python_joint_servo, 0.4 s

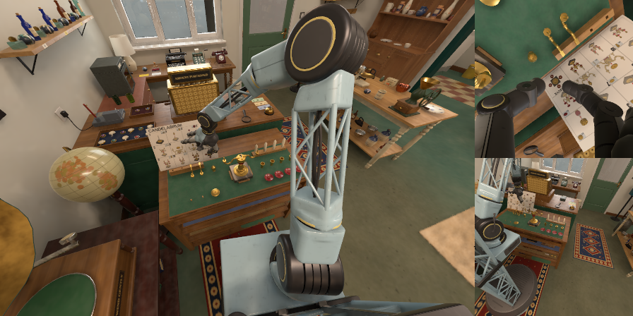R joints 10 31 42 114 -34 28 -8, 671 283 258, 25 20 -95, 46 84 30, 25, tips 0 -25 176, 30 125 157, 0 23 178, -30 125 156. Torso joints 535. Base. Head -8 49. Camera 18 191 909, 65 -9 -75, -14 -99 0
arm.servo_j([0.180, 0.537, 0.724, 1.981, -0.589, 0.480, -0.147])
arm.gripper.move(0.025)
arm.move_thumb(0.000, -0.025, 0.176)
arm.move_index(0.030, 0.125, 0.157)
arm.move_middle(0.000, 0.023, 0.178)
arm.move_ring(-0.030, 0.125, 0.156)
torso.move(0.535)
base.move(0.000, 0.000, 0.000)
head.move(-0.140, 0.854)

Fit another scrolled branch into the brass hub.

arm.servo_j([0.113, 0.769, 0.774, 1.856, -0.750, 0.462, -0.448])
arm.move_index(0.030, 0.124, 0.157)
torso.move(0.536)
head.move(-0.142, 0.854)
